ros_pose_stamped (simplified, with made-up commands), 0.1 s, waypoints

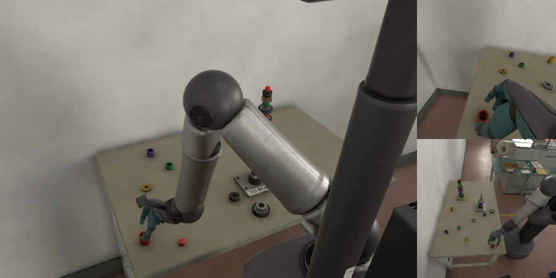R 443 328 819, 6 48 -87, 99 -13 0, 28, tips 15 17 124, 15 77 125, 6 44 74, -10 40 66, -22 39 60. Camera -259 401 1605, 77 -29 -57, -35 -94 1
pose: {position: {x: 0.4435, y: 0.3276, z: 0.8189}, orientation: {x: -0.729, y: -0.638, z: -0.189, w: 0.165}}
gripper: {position: 0.0284}
thumb: {thumb_x: 0.0149, thumb_y: 0.0167, thumb_z: 0.1241}
index: {index_x: 0.0153, index_y: 0.0767, index_z: 0.1252}
middle: {middle_x: 0.0060, middle_y: 0.0435, middle_z: 0.0741}
ring: {ring_x: -0.0101, ring_y: 0.0402, ring_z: 0.0662}
little: {little_x: -0.0215, little_y: 0.0392, little_z: 0.0599}

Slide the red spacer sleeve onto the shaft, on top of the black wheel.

pose: {position: {x: 0.4436, y: 0.3276, z: 0.8170}, orientation: {x: -0.729, y: -0.637, z: -0.189, w: 0.165}}
gripper: {position: 0.0282}
thumb: {thumb_x: 0.0150, thumb_y: 0.0182, thumb_z: 0.1242}
index: {index_x: 0.0153, index_y: 0.0753, index_z: 0.1252}
middle: {middle_x: 0.0062, middle_y: 0.0433, middle_z: 0.0733}
ring: {ring_x: -0.0102, ring_y: 0.0405, ring_z: 0.0653}
little: {little_x: -0.0211, little_y: 0.0393, little_z: 0.0591}
